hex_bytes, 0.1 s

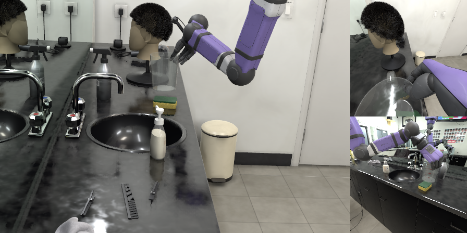R 23 538 2064, -58 81 10, 36 14 92, 0, tips 15 43 121, 20 55 121, 1 52 122, -12 48 118, -28 53 107. Camera 730, 2 36 93, 100 -6 0

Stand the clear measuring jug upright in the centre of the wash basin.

7CA6E282585C7E7793FFF7F28068038008008008077ED7F5800800800800800800
